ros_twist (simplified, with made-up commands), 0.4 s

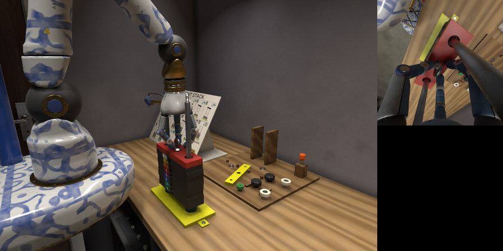R 343 -54 194, 2 0 -100, 100 1 2, 30, tips 0 -23 147, 20 11 147, -20 12 146. Base. Camera 21 -615 431, 52 81 -28, 84 -54 -3

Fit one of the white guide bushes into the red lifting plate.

twist: {linear: {x: 0.000, y: 0.000, z: 0.117}, angular: {x: 0.00, y: 0.00, z: 0.00}}
gripper: {position: 0.030}
thumb: {thumb_x: 0.000, thumb_y: 0.000, thumb_z: 0.000}
index: {index_x: 0.000, index_y: 0.000, index_z: 0.000}
middle: {middle_x: 0.000, middle_y: 0.000, middle_z: 0.000}
cmd_vel: {linear: {x: 0.000, y: 0.000}, angular: {z: 0.000}}
